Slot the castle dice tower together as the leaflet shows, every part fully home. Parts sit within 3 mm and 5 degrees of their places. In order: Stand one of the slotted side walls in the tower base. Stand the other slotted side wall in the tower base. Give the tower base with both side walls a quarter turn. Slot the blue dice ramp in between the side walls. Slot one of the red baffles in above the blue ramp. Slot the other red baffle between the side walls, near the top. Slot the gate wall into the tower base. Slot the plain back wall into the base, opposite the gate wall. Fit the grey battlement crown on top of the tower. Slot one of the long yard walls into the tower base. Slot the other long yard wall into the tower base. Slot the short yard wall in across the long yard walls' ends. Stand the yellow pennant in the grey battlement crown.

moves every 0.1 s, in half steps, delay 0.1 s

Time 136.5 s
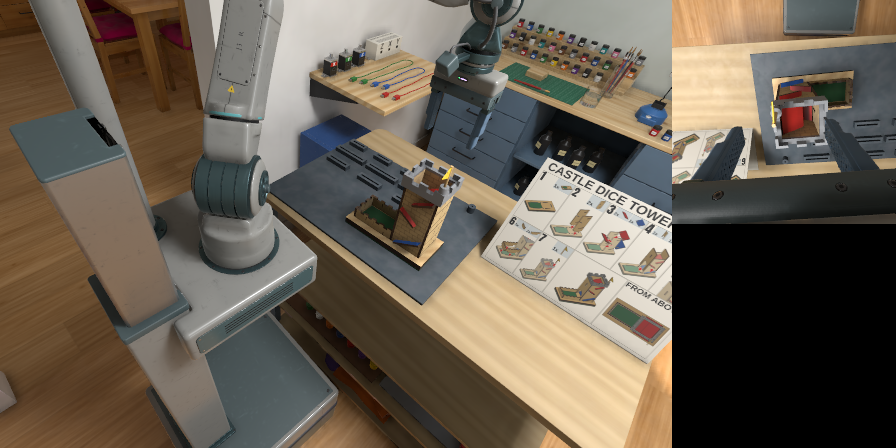C545 R564589405500600500426500567079e480527428

hold
hold
hold
hold
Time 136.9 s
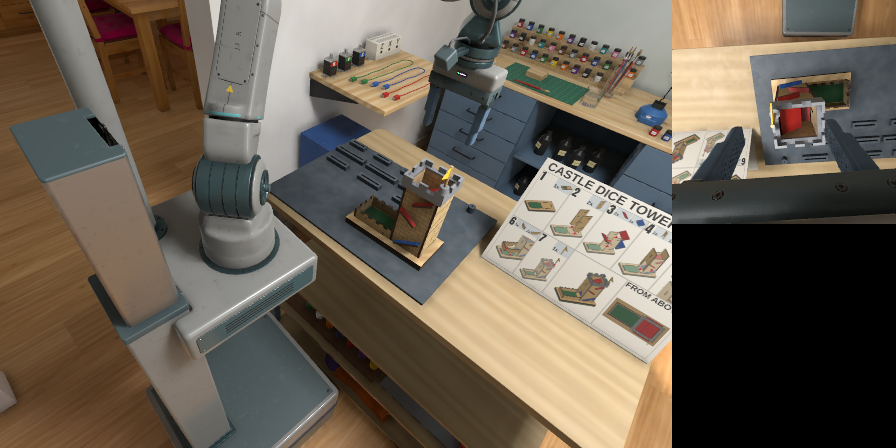C545 R563588405500600500426500567079e478526428

hold
hold
hold
hold
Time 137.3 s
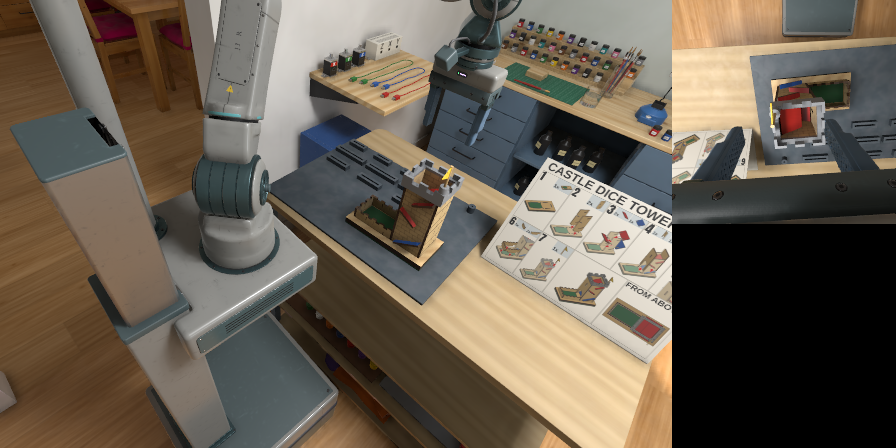C545 R563588405500600500426499567079e478526428

hold
hold
hold
hold
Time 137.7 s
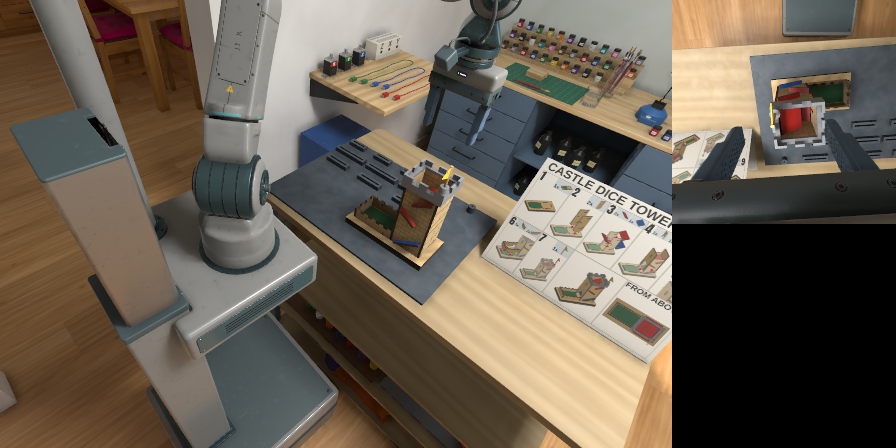C545 R563588405500600500426499567079e478526428

done
